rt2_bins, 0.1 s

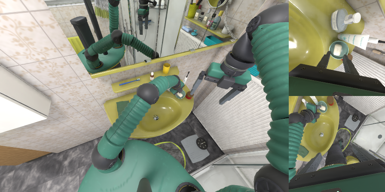R 437 -113 452, 0 0 -100, 0 -100 0, 110. L 708 -23 113, 43 -27 -86, 73 -46 51, 45. Camera 101 30 795, 53 25 -81, 43 -91 0

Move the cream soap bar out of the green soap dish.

0 128 128 128 128 128 128 0 130 126 124 127 127 129 151
